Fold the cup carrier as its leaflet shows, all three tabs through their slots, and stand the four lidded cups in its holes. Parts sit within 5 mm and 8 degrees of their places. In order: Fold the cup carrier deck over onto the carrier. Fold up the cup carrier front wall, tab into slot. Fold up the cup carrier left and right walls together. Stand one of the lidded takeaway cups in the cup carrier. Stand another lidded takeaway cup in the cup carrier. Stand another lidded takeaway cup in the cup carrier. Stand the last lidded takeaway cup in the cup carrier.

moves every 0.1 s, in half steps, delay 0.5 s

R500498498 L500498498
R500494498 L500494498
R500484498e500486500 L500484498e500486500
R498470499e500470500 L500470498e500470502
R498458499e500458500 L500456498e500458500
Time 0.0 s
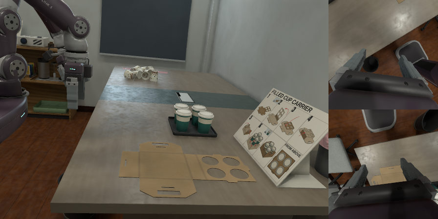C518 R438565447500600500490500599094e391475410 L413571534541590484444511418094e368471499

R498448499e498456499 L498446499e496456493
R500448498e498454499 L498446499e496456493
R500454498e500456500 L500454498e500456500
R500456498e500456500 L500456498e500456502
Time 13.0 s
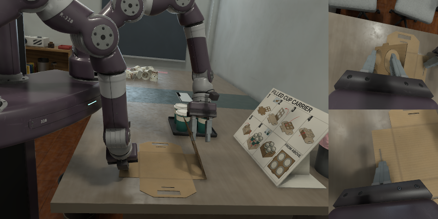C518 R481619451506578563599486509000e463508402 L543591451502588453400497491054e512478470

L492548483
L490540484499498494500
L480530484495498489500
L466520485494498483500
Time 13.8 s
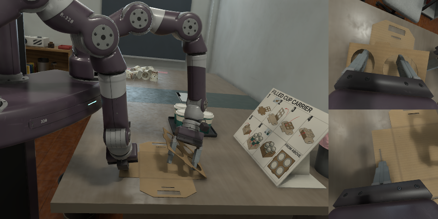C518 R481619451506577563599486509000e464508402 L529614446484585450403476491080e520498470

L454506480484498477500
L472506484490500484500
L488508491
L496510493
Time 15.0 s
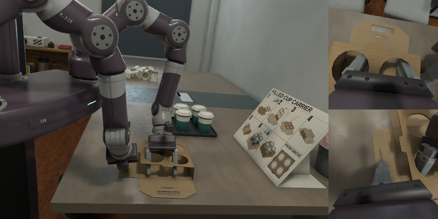C518 R481619451506578563599485509000e464509402 L514620441509579440400504491079e512505477

R479488499496500511500 L499512494487498499500
R465490498492502520500
R456496496491502525500 L498512492
R456500496491502525500
R475510498493500516500
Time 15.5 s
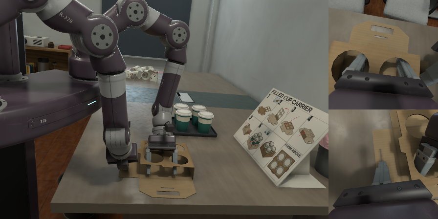C518 R480619451506578563599486509000e463508402 L514620441508578438400503491079e512505478

R498516499
R513512501
R518504500
R519502502
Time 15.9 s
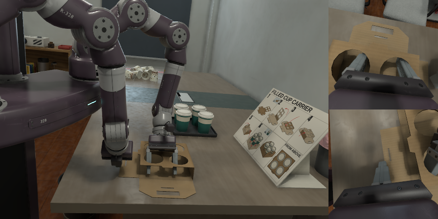C518 R474618451497581559600498508000e463505405 L514620441508577437400502491079e512506479

R517502502 L498512492493500497500
hold
hold
hold
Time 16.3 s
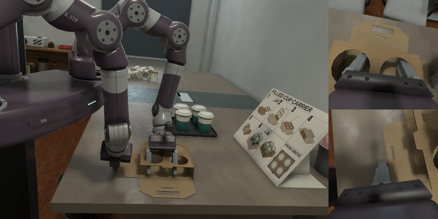C518 R472620450491582556600505508000e465506406 L514620441508577437400502491079e512506479

R509490502 L498512492495500497500
R509478502
R513466501
R517462502
R523460503
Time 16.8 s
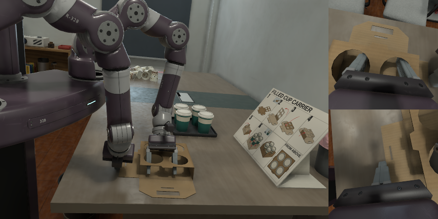C518 R473620450491582556599506508000e466506406 L514620441508577437400503491078e512507479

R531460503
R538462504
R542470505
R544482504503502495500
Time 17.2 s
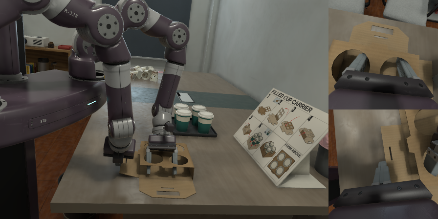C518 R474615450491582556599506508000e466503405 L514620441508577437400503491078e512506479

R542490505503502493500 L498512492493500497500
R533498503503500493500
R523498501 L498512492491500498500
R519498502501500496500
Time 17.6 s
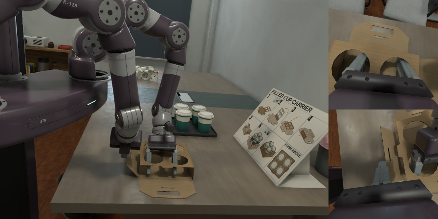C518 R479607451491582556599506508000e467496404 L514620441508577437400503491078e512507479

R516498500
R519500502501500496500
R518500500 L498512492491500496500
R515498501
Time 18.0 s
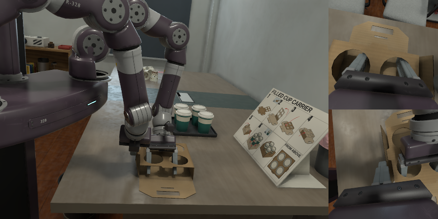C518 R487605451493582557600502508000e469495402 L514620441508577436400503491078e512507479

R508498500500502498500
R494498499
R479496499
R477496497 L498512492493500497500
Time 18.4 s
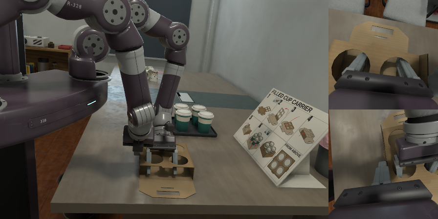C518 R490605452495582557600500508000e470495402 L514620441508576436400503491079e512507480

R485498497
hold
hold
hold
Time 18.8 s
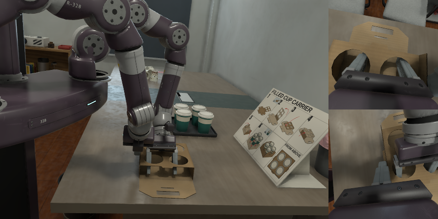C518 R489605452495582557600500508000e470495402 L514620441508576436400503491079e512507480

hold
hold
R502498500
hold
hold
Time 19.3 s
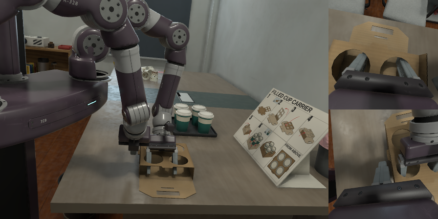C518 R486605452496582557600500508000e468494402 L514620441508576436400503491079e512507480

R500500498
hold
R500500492500502500500 L499510494
R500500457500510500500 L501500498
R504498419498518499500 L503488503
R516494410488522503500 L506468519
R529492419479522509500 L506452536
R540490433474522510500 L500438551
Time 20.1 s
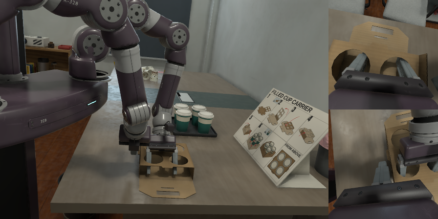C518 R486605451496582557600500508000e468494402 L514620441508576436400503491079e512507480

R546490442473522508500 L498432560498498499500
R550490451473524506500 L496446561500490500500
R554492457472526504500 L497464558500480502500
R555492463472526504500 L499482558500472502500
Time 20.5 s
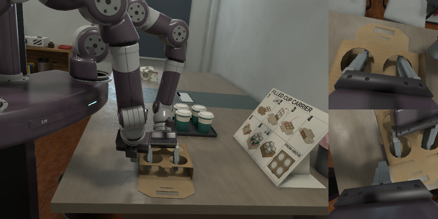C518 R489604436502585553600501495000e468491395 L515615444509575435401503490080e511504482

R554492469474526502500 L501492557502466500500
R551494472475528500500 L502498555504464499500
R549496472476530495500 L501498555504464501500
R544500469481532490500 L501498557504462501500
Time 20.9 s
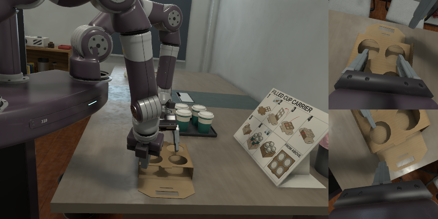C518 R499602425504593536597505477000e474485392 L514604456513575435401504485080e504493491

R538506469487532487500 L501498557504462499500
R525514467498530484500 L499500558504464499500
R513522468508526480500 L499500558504464501500
R504526466511524475500 L499502558504462501500
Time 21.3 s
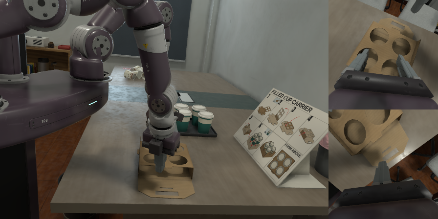C518 R511600419507598518591501458000e479482394 L515602469528576441408504461080e496490499

R499526467515524476500 L499504558504462499500
R495524470517524477500 L499508560504462499500
R495522477515526478500 L499510560504462501500
R498520482512528481500 L499512558504462501500
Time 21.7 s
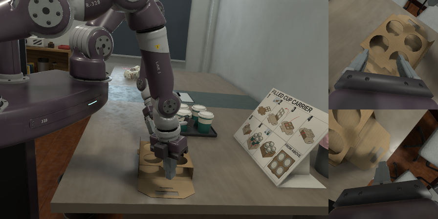C518 R518602413519598510579490440000e481483394 L515602482543577453422505438080e488489505

R499516488510530483500 L499512558504462499500
R501512496509530488500 L497514556504464499500
R502510501506532490500 L497516558506464501500
R506510507502534491500 L497516556506462501500
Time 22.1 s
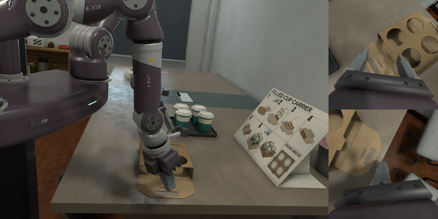C518 R518608407537592515565486425000e483487392 L515604494554578468442507419080e481490508

R506508509503536493500 L497516556504462501500
R507506511503536495500 L497516556504462499500
R507508513501534496500 L496518554504464499500
R505520513499528496500 L495530542506470501500
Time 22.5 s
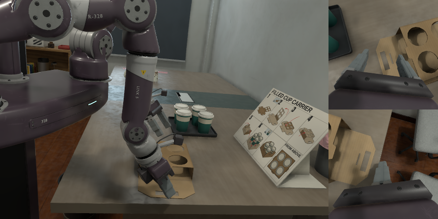C518 R519611405550586512546486412000e484493393 L515607507561578485466508406080e477492510

R503534512500522498500 L496542528506476501500e514542509
R501530506e499526515 L497536513504486501500e510536508
R500518502 L499520502
R498510499500500498500 L500510498
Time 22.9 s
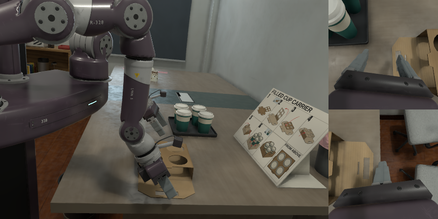C518 R521613407555584500521487403000e482496401 L514611519562578504493511401080e475496511

R498510499 L499508496
R498510499 L500510498
hold
L500510498
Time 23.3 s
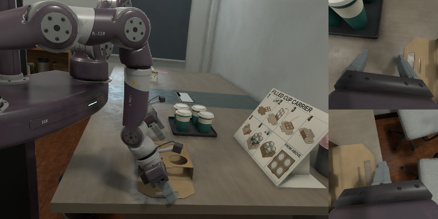C518 R522619409555583493508486401000e481503407 L514618525561578515507514401080e476504512

R498512499
hold
hold
R495508515 L500506482503502503500
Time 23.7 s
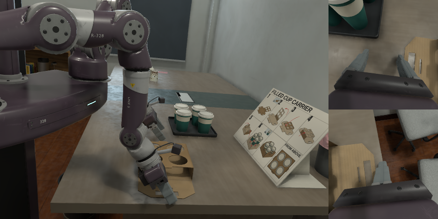C518 R521620409557582493507486401000e481505407 L514619525561577515508513401080e477505513

R495504530 L501504469503504503500
R497502530 L501502469
R502500518 L502500481
R501490504 L501490487
R500478502 L502478489
